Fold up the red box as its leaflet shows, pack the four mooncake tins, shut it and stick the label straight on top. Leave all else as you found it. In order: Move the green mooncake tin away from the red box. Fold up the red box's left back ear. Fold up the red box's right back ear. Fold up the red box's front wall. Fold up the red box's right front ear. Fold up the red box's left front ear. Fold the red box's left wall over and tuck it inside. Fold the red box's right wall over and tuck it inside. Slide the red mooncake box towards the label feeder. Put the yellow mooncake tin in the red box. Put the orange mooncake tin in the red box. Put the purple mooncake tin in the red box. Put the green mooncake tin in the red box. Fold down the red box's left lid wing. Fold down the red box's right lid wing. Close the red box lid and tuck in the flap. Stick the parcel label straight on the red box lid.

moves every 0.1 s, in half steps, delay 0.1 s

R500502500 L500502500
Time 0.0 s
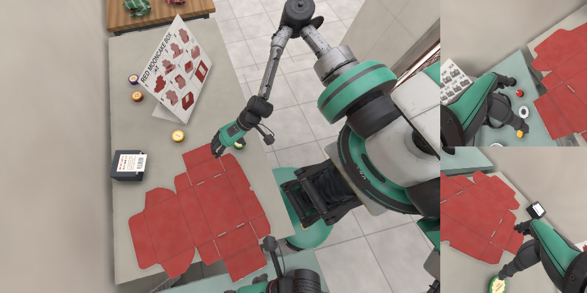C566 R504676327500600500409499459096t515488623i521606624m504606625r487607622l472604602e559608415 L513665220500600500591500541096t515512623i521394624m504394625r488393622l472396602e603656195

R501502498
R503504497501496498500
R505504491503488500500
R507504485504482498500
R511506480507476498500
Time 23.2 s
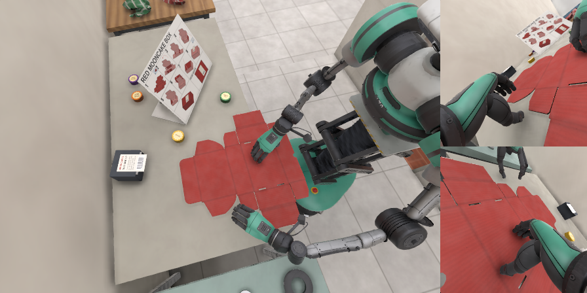C566 R545708336499600499425499434085t515497624i521596625m504596625r488597622l472597606e609690417 L518703273455582535566557451052t515487624i521420625m504420625r488419622l472417609e635674257

Rm501502501
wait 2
R505512504500500510500
R509516505495500525500
R512518507493500533500
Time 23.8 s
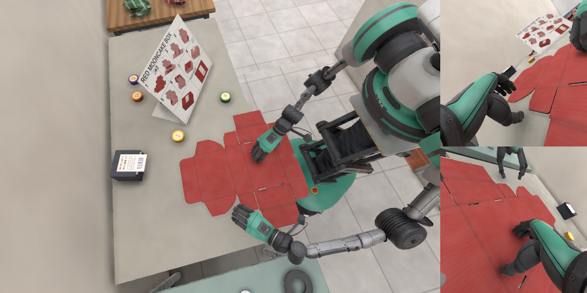C566 R545708336496600499424497435085t515497624i521596625m504596625r488597622l472597606e610690418 L517704273455582535566557451052t515487624i521420625m504420625r488419622l472417609e635674257

R512520507493498533500m500502500 L500502503
R508520506496498520500 L497504516499500502500
L495506532
Rt500497500 L492506542499502502500
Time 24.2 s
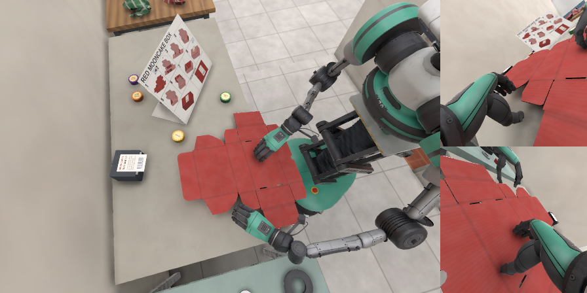C566 R546709337475597494428478435084t515499625i521596625m504599625r488597622l472597606e618692425 L518703274454582535566557451052t515487624i521420625m504420625r488419622l472417609e635674257

R499518502503500497500 L493504541
R496518502504500485500m500499501 L496504527
R492518501507500472500t500496499
R489518501509500464500
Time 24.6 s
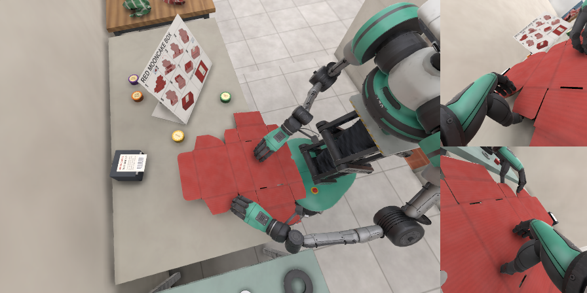C566 R546709336478597495427480435084t515499625i521596625m504599625r488597622l472597606e617692424 L517704281454582534565557450053t513488624i521420625m504420625r488419622l472417609e635675259

R489518501510500462500t501496499m501499501 L499500504
R495518503507500475500m501499501 L503478518t503498501
R500518503504500488500 L505454535
Rt500500501 L502446551
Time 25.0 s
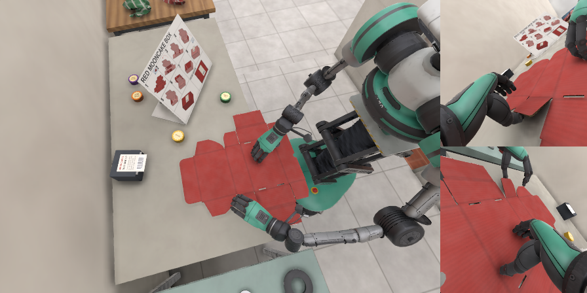C566 R545708336499600500425499434086t515495624i521596625m504597625r488597622l472597606e609690418 L517702283454582535565558451053t514488624i521420625m504420625r488419622l472417609e636675259

R502518504t500502501 L494454562e496486486
L484474570
Rm500498501 L482494573
Rt500508501i499496501m500496501 L481518574t501498500
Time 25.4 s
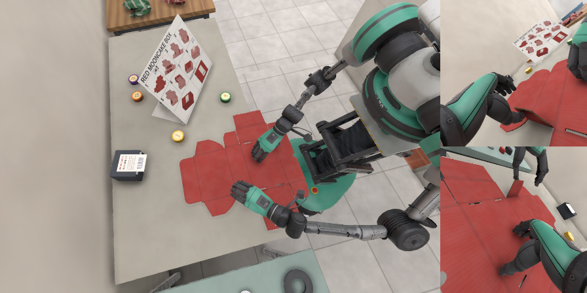C566 R545709336498600499425498434087t515495625i521596625m504598625r488597622l472597606e610690418 L516693294454582534565557450053t515487625i521420625m504420625r488419622l472417609e635673257

Rt500515502i499492501m500495501 L480534566t501498499
Rt500517502i499491501m500494501 L481544549
Ri500493501 L485544531t501498499
Rt500512501 L491532514
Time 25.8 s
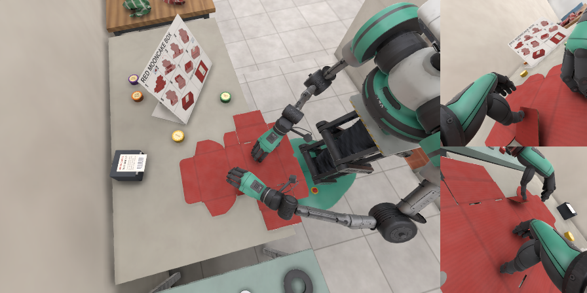C566 R545708336499600499425499434081t515500626i521593626m504598625r488597622l472597606e609690418 L513698307454582535565557450051t516486624i521420625m504420625r488419622l472417609e631676262

Rt500509500i500496500m500495500
hold
Rt500507500i500497500 Lt500501501
Rt500504500i500498500m500498501
